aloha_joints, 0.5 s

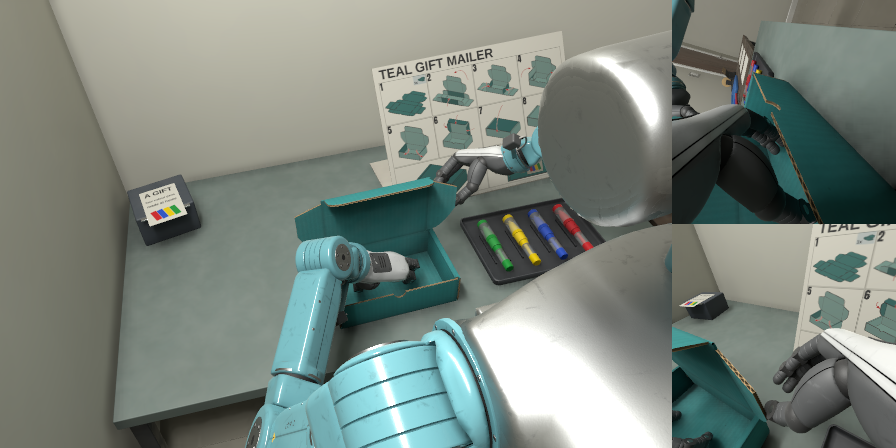R joints 61 30 -60 77 80 -44 38, 585 -51 963, -19 70 -69, 98 18 -10, 21, tips 14 30 123, 21 66 125, 4 66 125. L joints 28 21 -27 96 55 -66 -75, 508 100 868, 48 -6 -87, 6 100 -4, 73, tips 14 -2 124, 21 -90 125, 4 -90 126. Torso joints 342. Base. Camera -176 325 1666, 73 -16 -67, -28 -96 -7
[0.492, 0.369, -0.479, 1.679, 0.968, -1.146, -1.317, 0.76, 0.014, -0.002, 0.124, 0.021, -0.090, 0.125, 0.004, -0.090, 0.126, 1.068, 0.523, -1.055, 1.345, 1.397, -0.762, 0.661, 0.22, 0.014, 0.030, 0.123, 0.021, 0.066, 0.125, 0.004, 0.066, 0.125, 0.342, 0.000, 0.000, 0.000]

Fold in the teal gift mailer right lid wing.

[0.492, 0.363, -0.486, 1.630, 0.977, -1.134, -1.350, 0.60, 0.022, -0.007, 0.125, 0.024, -0.091, 0.126, 0.004, -0.090, 0.126, 1.055, 0.518, -1.071, 1.439, 1.335, -0.757, 0.737, 0.37, 0.015, 0.019, 0.124, 0.021, 0.069, 0.125, 0.004, 0.069, 0.125, 0.341, 0.000, 0.000, 0.000]
